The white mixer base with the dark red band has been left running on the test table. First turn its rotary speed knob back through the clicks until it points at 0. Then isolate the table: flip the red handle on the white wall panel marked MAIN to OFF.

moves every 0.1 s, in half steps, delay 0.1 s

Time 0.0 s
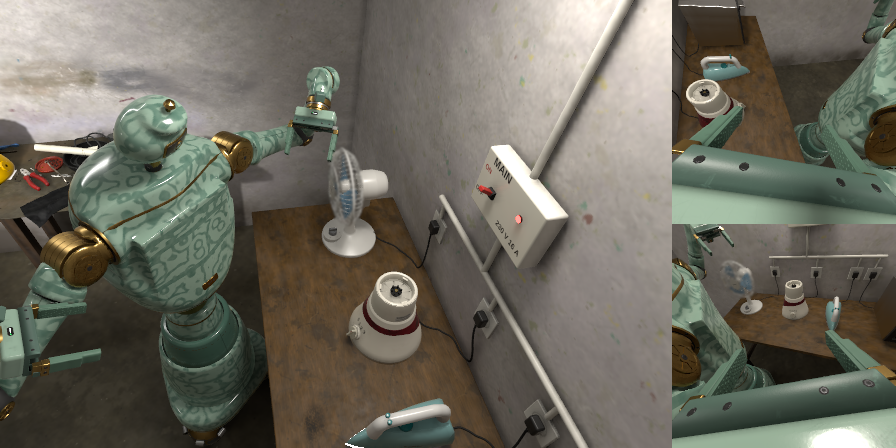C546 R398673346576546547557490418110e338718328 L490676480485563424403503522110e481704552

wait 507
R506504500498498505500
R514508497497496510500
R524514496495492516500
R535518497493488522500
R547526495489484525500
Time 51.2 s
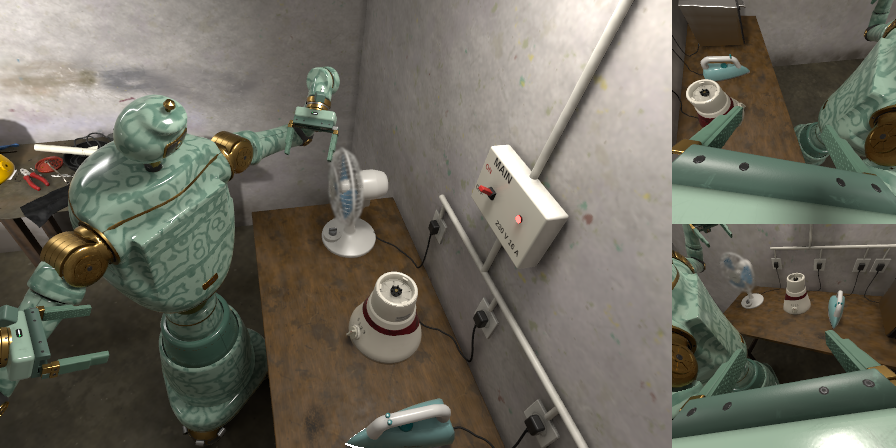C546 R401675345570552549561492421110e337713326 L490676480485563424403503522110e481704552

R555534494488482525500
R563548491489482525500
R568562487494484521500
R565574486501490510500
R562580489508494497500e487406506
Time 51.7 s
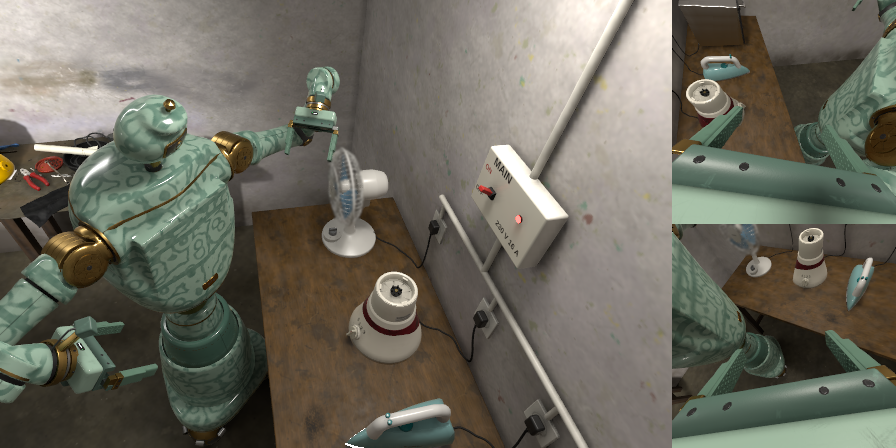C546 R418687343547570554574503433110e333689322 L490676480485563424403503522110e481704552

R559584494513500487500e499442503 L498498501
R559586501515506482500e509488495
R556588508516512478500e506524494
R549590513512520475500e499550498
R539584516511526475500
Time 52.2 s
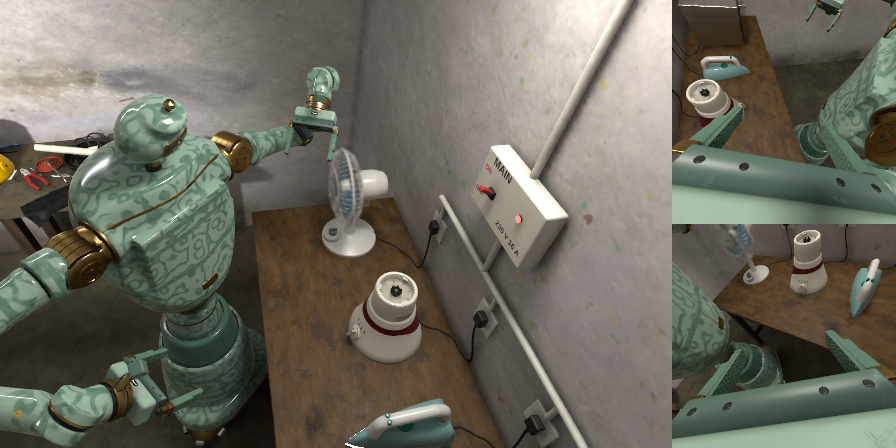C546 R434710343554558561573503432110e333677322 L490676480485563424403503522110e481704552

R531580517509528478500e480596515
R524574515508532480500
R519568512505534484500
R513562513506534485500
R509560514506534485500
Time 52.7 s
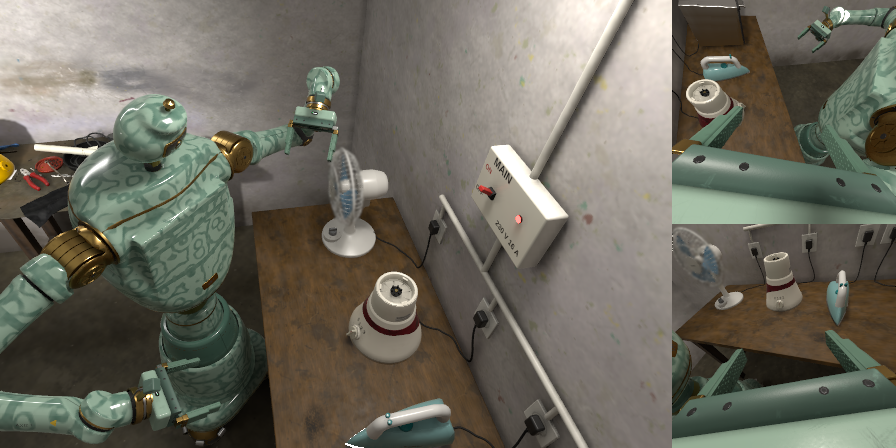C546 R442732346578541546552497415110e327698326 L490676480485563424403503522110e481704552

R512568517507534489500
R517574524510532492500e513530502
R523566530511522494500e532522487
R526556533508512497500
R534552537508506497500
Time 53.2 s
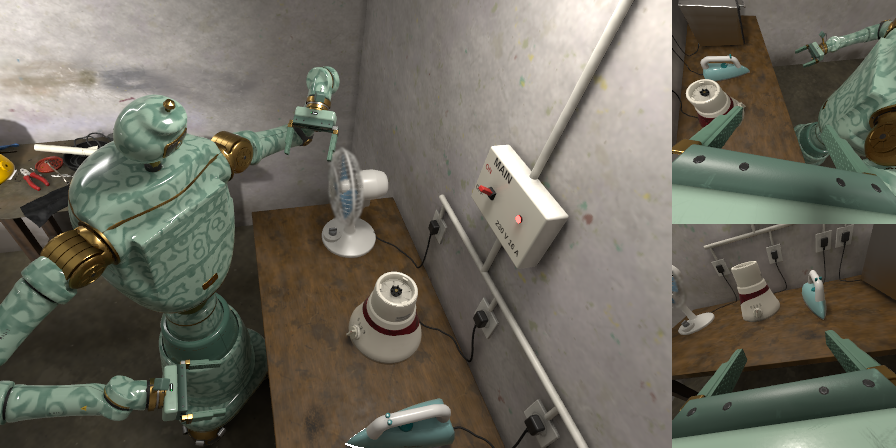C546 R448752353593529524524502403110e331710328 L490676480485563424403503522110e481703552

R547552545508502499500
R560552558506500500460
R569548559503496503460
R574544561503494508460
R577538558499494511460
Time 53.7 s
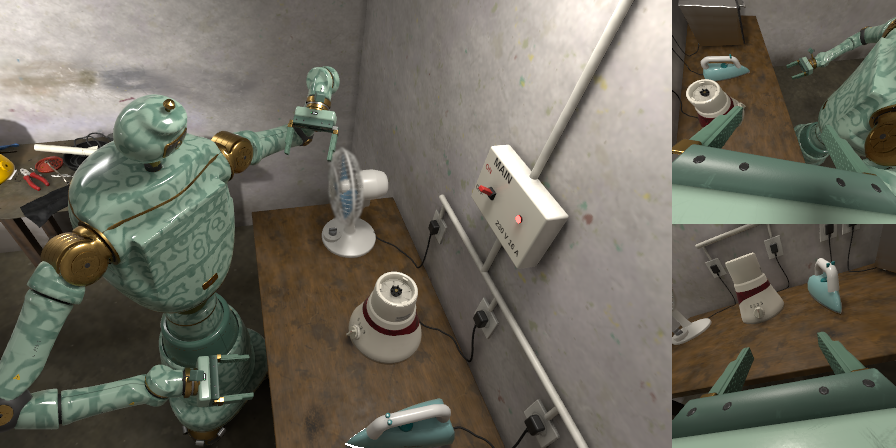C546 R462765365593528524523508403075e348722327 L490676480485563424403503522110e481704552

R579534557494492513462
R579530557491490516500
R579524557489490518500
R581516559489492518500
R580510561489492518500
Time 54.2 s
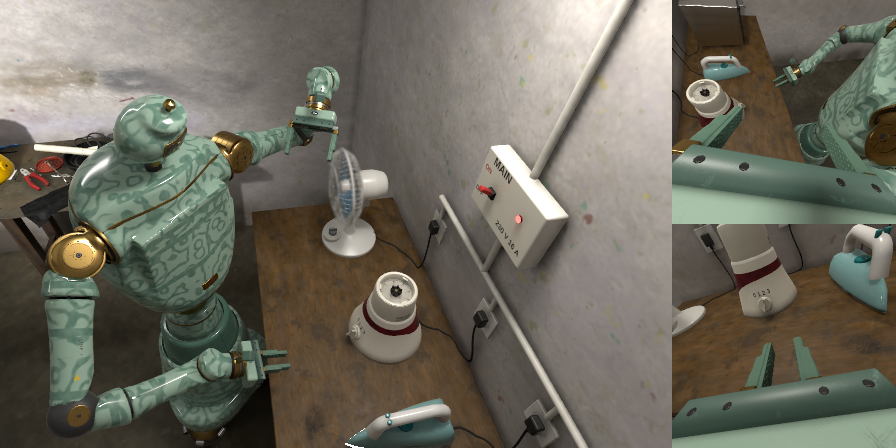C546 R484774382587540530530506405028e383723326 L490676480485563424403503522110e481704552

R578506562488494519500
R578502560488496519500
R570500556489496517500
R559500548491498511500
R544500536494500508500
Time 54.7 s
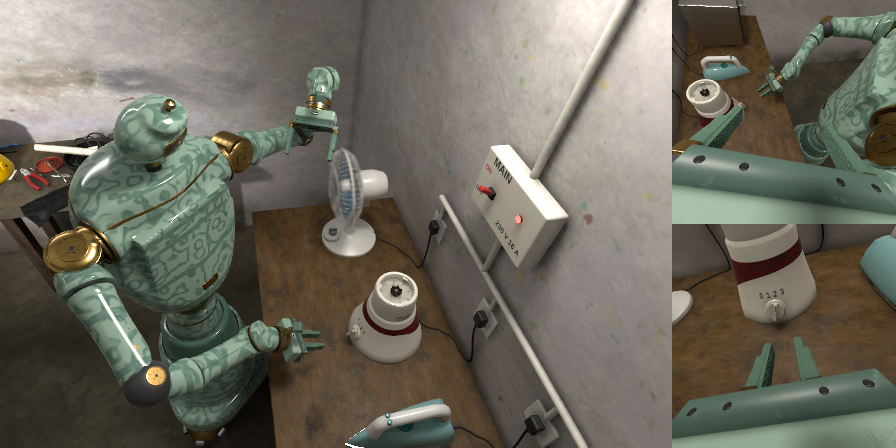C546 R506776399577557530535502406028e418711338 L490676480485563424403503522110e481704552

R529498524496500506500
R512498511
R503498503
hold
hold
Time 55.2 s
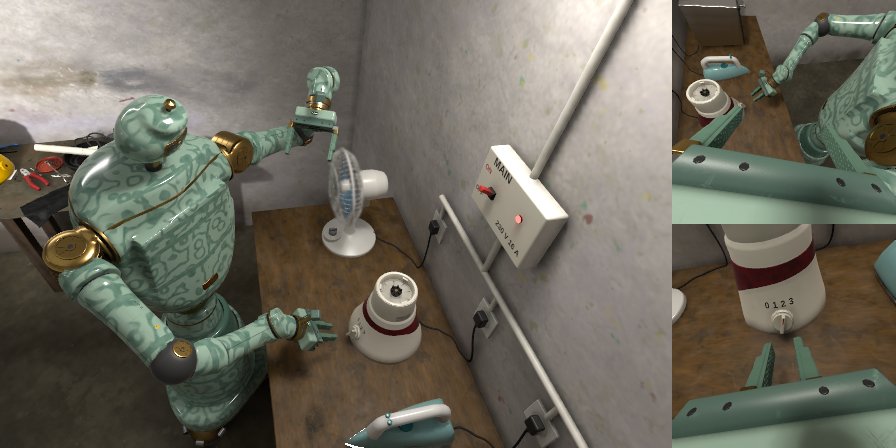C546 R513776405574562528535500406028e428706346 L490676480485563424403503522110e481704552

hold
hold
hold
hold
hold
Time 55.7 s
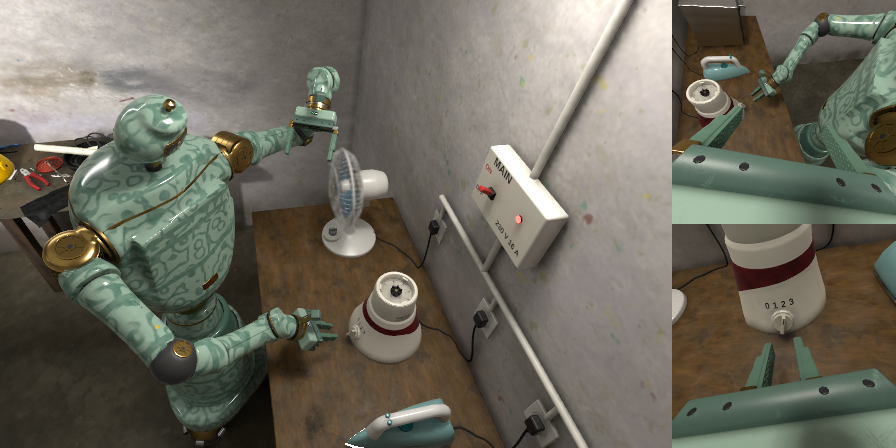C546 R513776405574562528535500406028e428706346 L490676480485563424403503522110e481704552

hold
hold
hold
hold
hold
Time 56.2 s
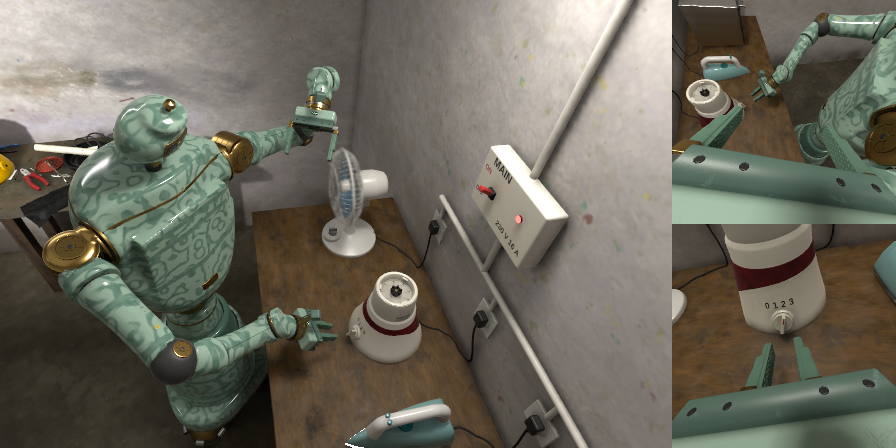C546 R513776405574562528535500406028e428706346 L490676480485563424403503522110e481704552

hold
hold
hold
hold
hold
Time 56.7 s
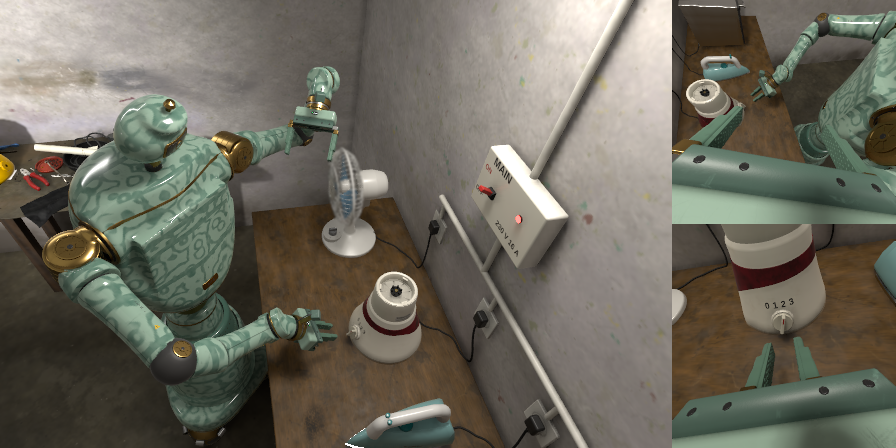C546 R513776405574562528535500406028e428706346 L490676480485563424403503522110e481704552

hold
hold
hold
hold
hold
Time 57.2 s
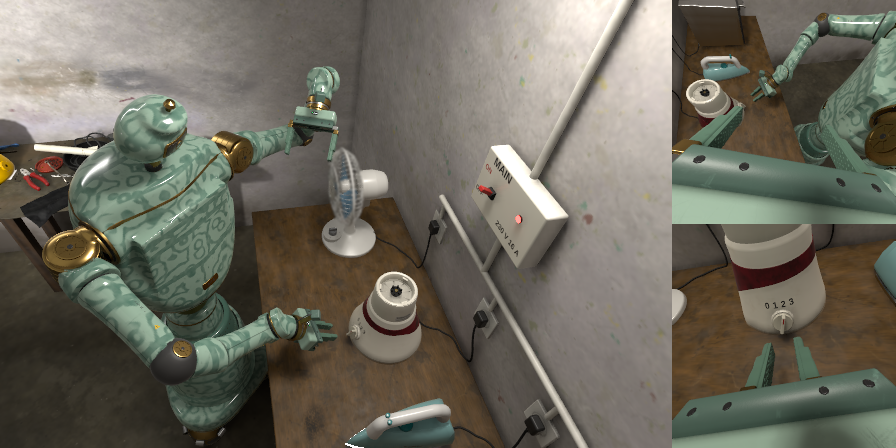C546 R513776405574562528535500406028e428706346 L490676480485563424403503522110e481704552

hold
hold
hold
hold
hold
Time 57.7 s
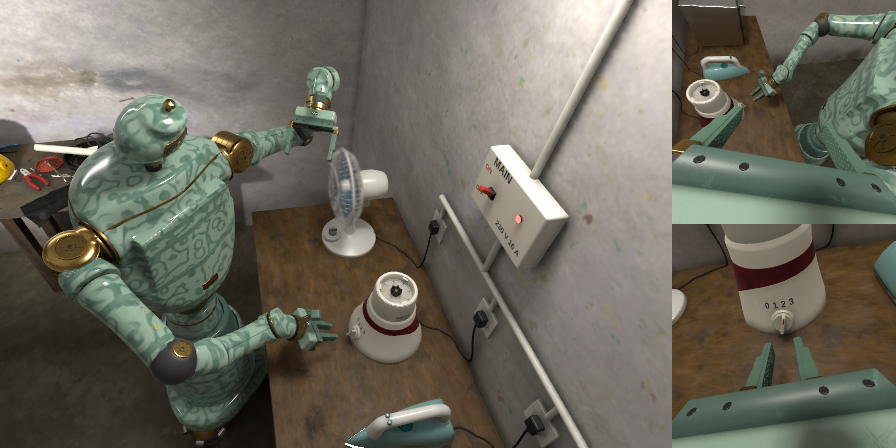C546 R513776405574562528535500406028e428706346 L490676480485563424403503522110e481704552

hold
hold
hold
hold
hold
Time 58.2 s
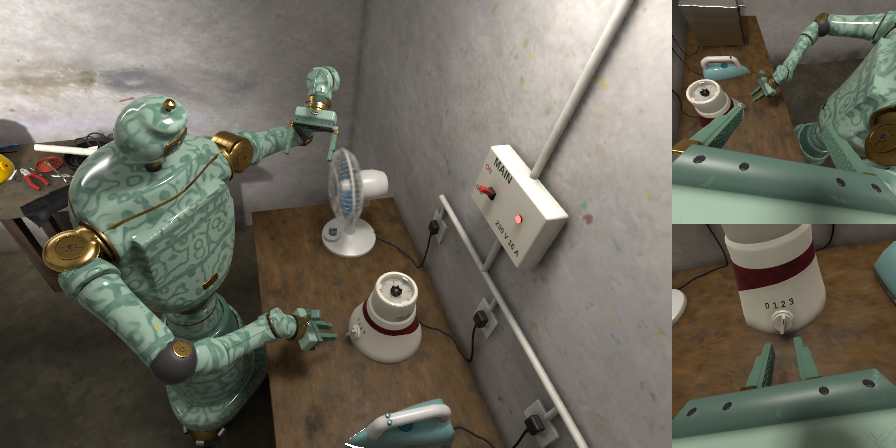C546 R513776405574562528535500406028e428706346 L490676480485563424403503522110e481704552

hold
hold
hold
hold
hold
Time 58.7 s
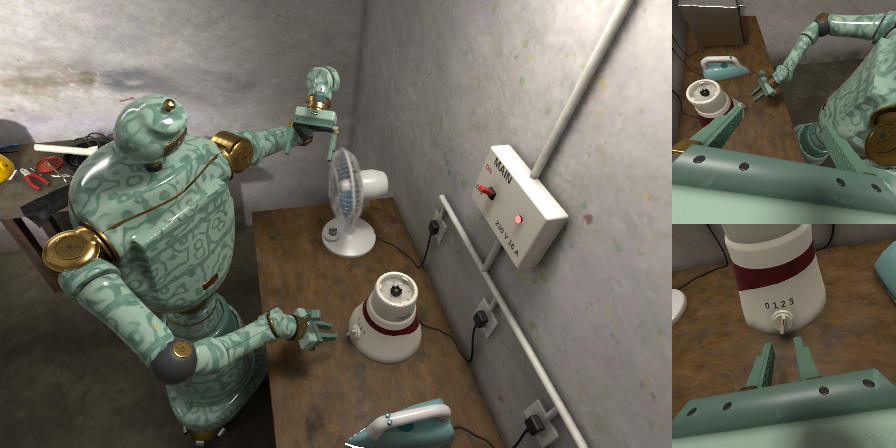C546 R513776405574562528535500406028e428706346 L490676480485563424403503522110e481704552

hold
hold
hold
hold
hold
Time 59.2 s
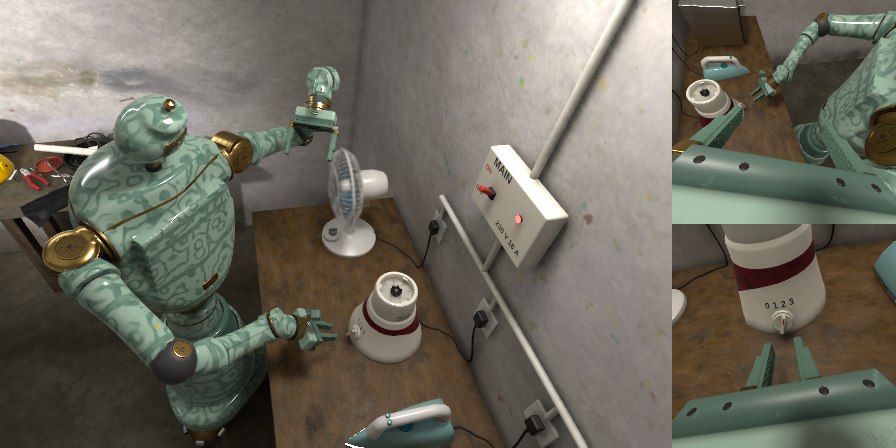C546 R513776405574562528535500406028e428706346 L490676480485563424403503522110e481704552

hold
hold
hold
hold
hold
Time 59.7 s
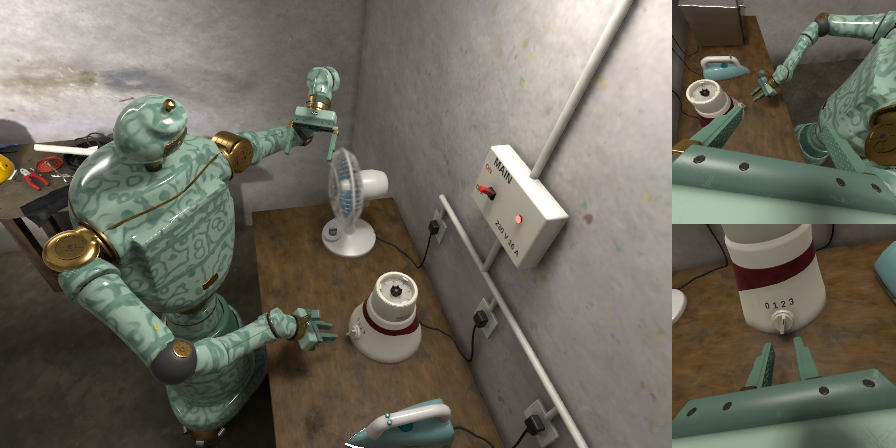C546 R513776405574562528535500406028e428706346 L490676480485563424403503522110e481704552

hold
hold
hold
hold
hold
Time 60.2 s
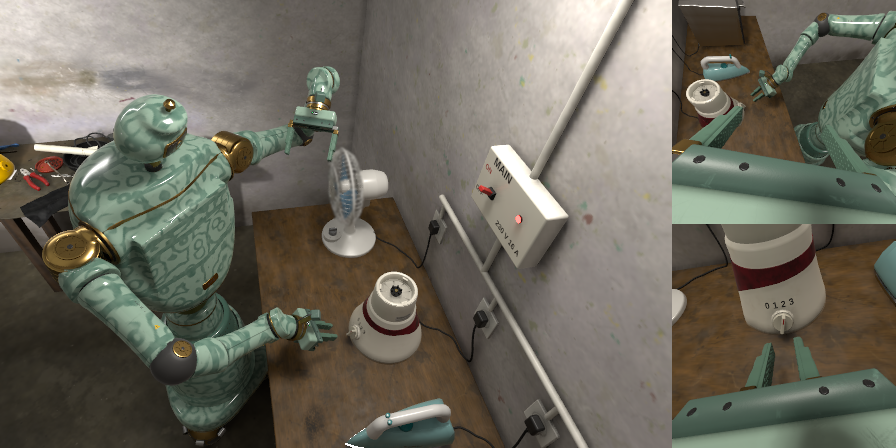C546 R513776405574562528535500406028e428706346 L490676480485563424403503522110e481704552

hold
hold
hold
hold
hold
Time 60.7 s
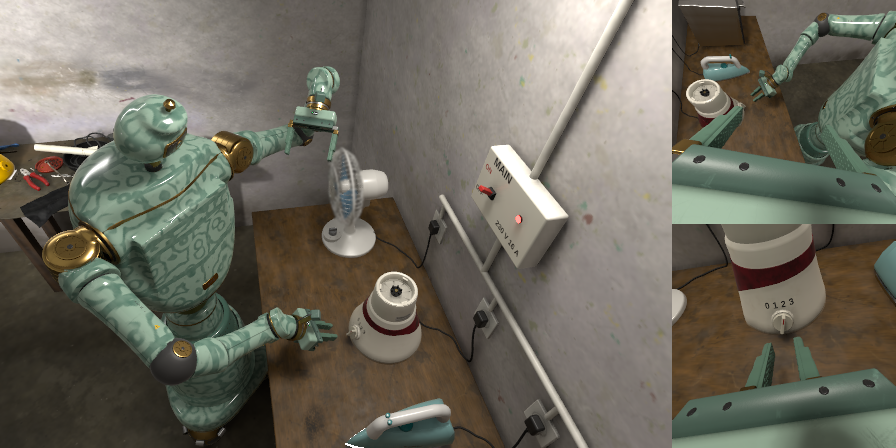C546 R513776405574562528535500406028e428706346 L490676480485563424403503522110e481704552

hold
hold
hold
hold
hold
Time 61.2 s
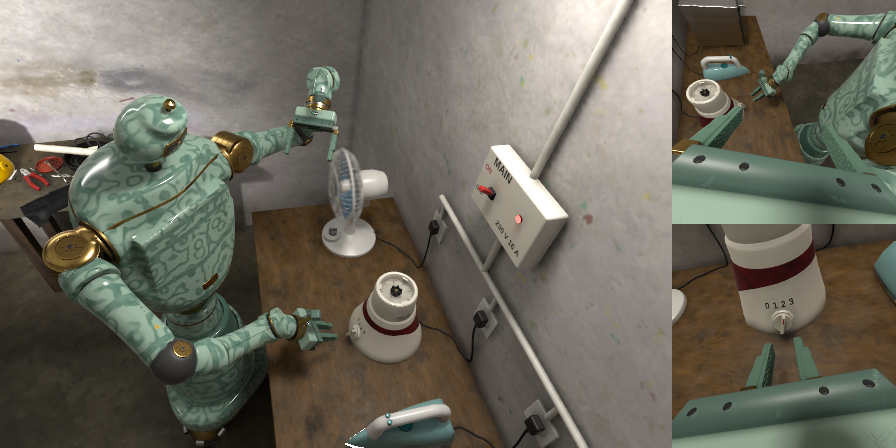C546 R513776405574562528535500406028e428706346 L490676480485563424403503522110e481704552

hold
R503502501504502501500
R508508504509506501500
R515512507513508502500
R525516511517512500500
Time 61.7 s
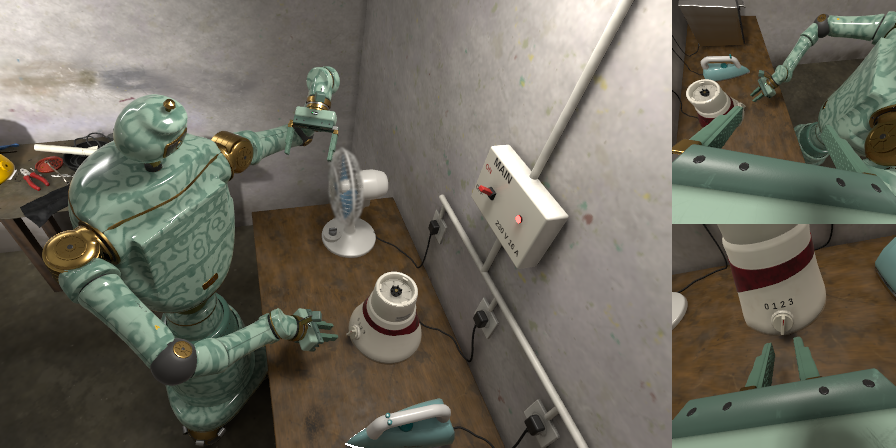C546 R514778406574561529532505406028e428709347 L490676480485563424403503522110e481704552

R532522512520514502500
R535524515522514503500
R535526515518512502500
R535526515513510500500
R529518511506506500500
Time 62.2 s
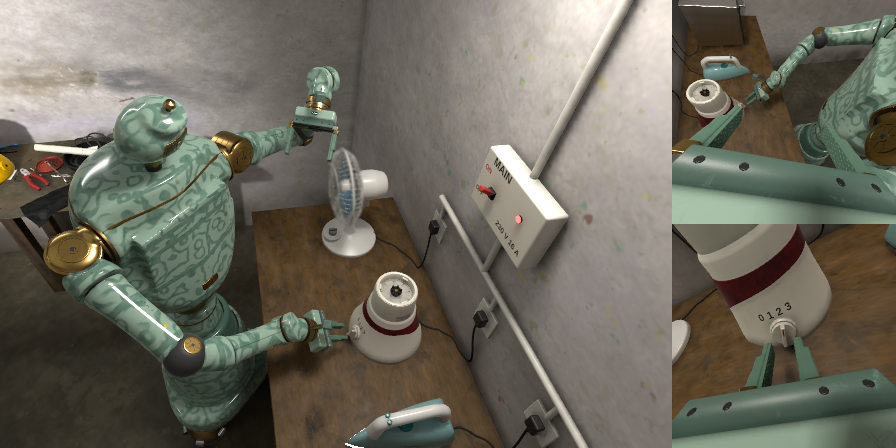C546 R524784409576557530521522405028e430719359 L490676480485563424403503522110e481704552

R520512508
R510506503
R501502502
hold
R500498500500500500472
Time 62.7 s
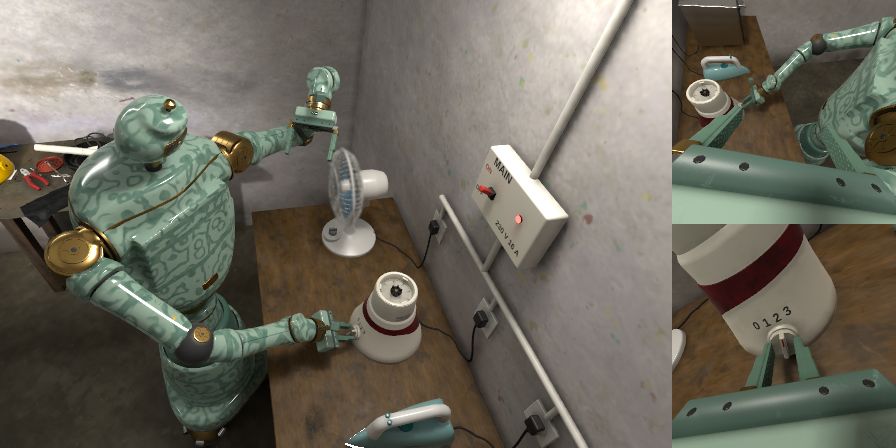C546 R528787411577557530519524405028e431720363 L490676480485563424403503522110e481704552

hold
hold
hold
R498500501
R498500501495498498500
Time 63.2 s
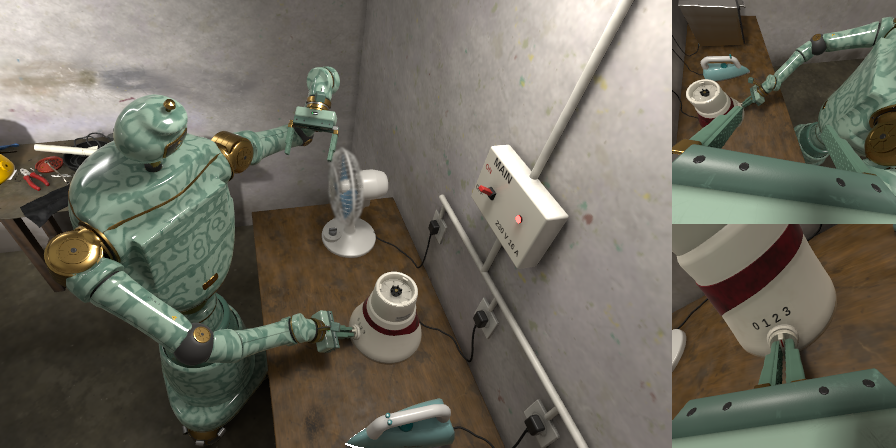C546 R528787411577557530519524405007e431720363 L490676480485563424403503522110e481704552

R498500501488496496500
R498500501481492494500
R499498503474490492500
R499498503470488491500
R499498503469486490500
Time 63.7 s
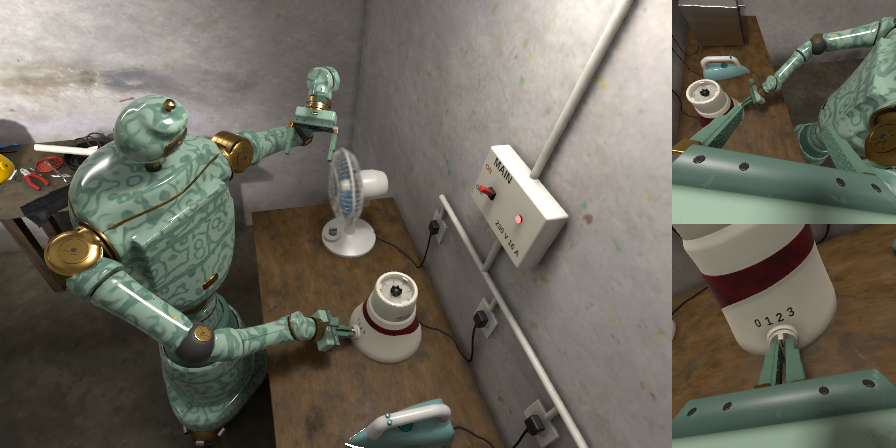C546 R528787411578557527526510404007e432719363 L490676480485563424403503522110e481704552

R499498503467486490500
R499498503467488490500
R499498503470488491500
R499498503470488491500
R499498503468488492500
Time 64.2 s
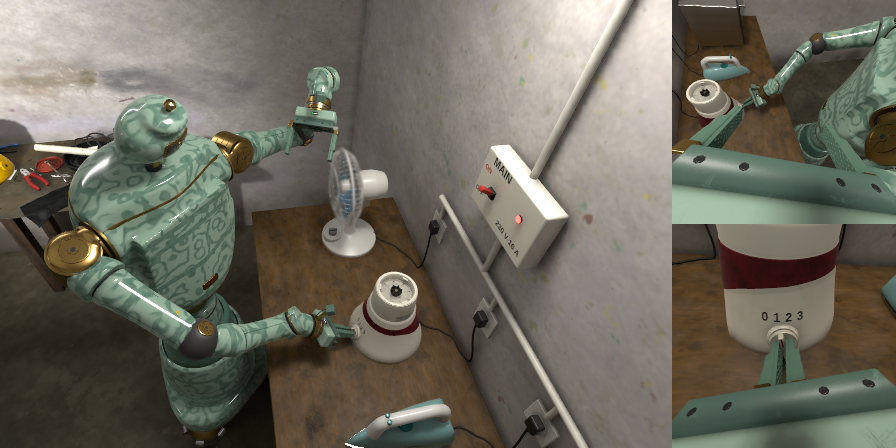C546 R528787410581556519537479409007e433717365 L490676480485563424403503522110e481704552

R499498503468488492500
R499498503467486490500
R499496503467486490500
R501496502470488491500
R499496503471490491500e503504508
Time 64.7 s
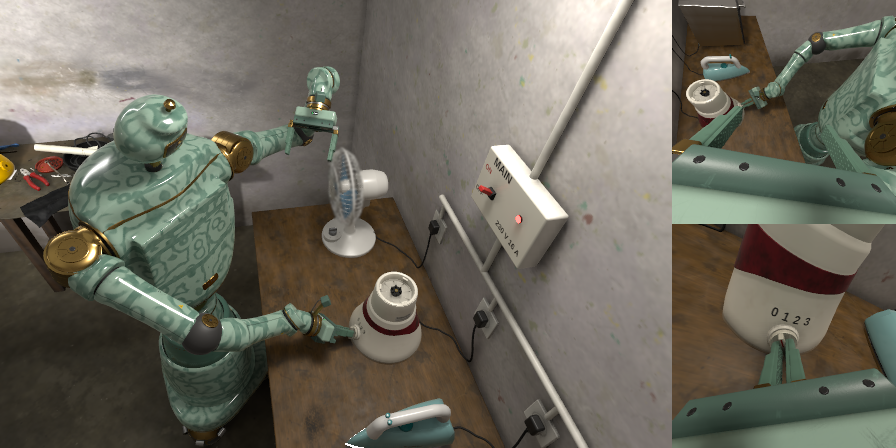C546 R528787410583553513544450426007e435715367 L490676480485563424403503522110e481704552

R499496503477492493500e497510503
R499496503484494497521
R499496503491498499500
L498500501
hold
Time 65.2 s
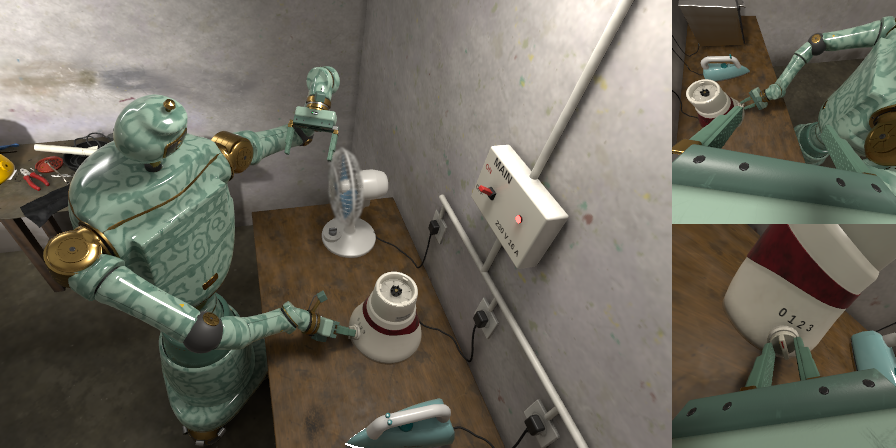C546 R527787411585551510546435439028e435716368 L490676480485563424403503522110e481704552

hold
hold
R500500500
hold
hold
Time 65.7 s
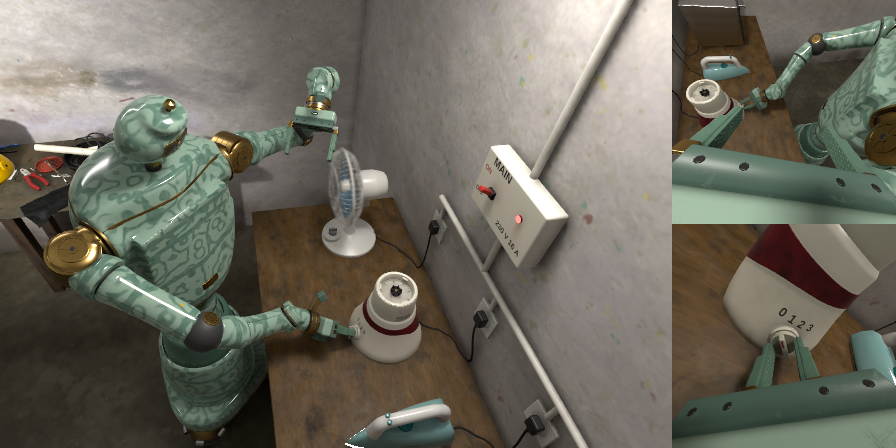C546 R527787411585552509546435439028e435716368 L490676480485563424403503522110e481704552

hold
hold
hold
hold
hold
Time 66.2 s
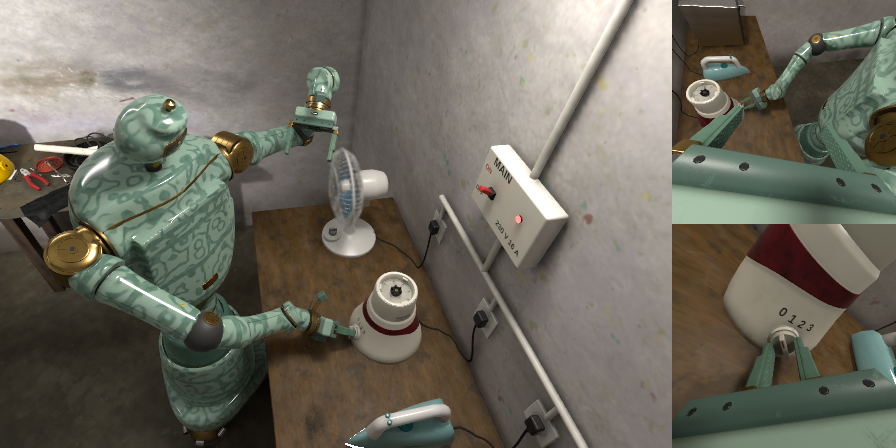C546 R528787411585552509546435439028e435716368 L490676480485563424403503522110e481704552

hold
hold
hold
hold
hold
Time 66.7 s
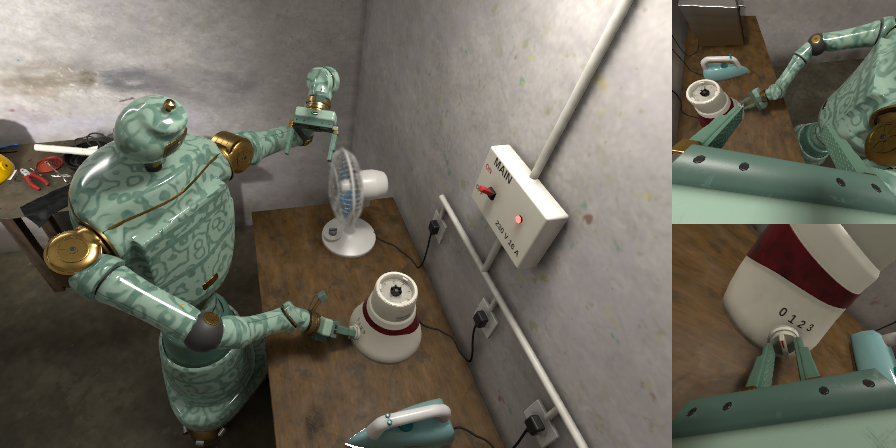C546 R528787411585552509546435439028e435716368 L490676480485563424403503522110e481704552

hold
hold
hold
hold
hold
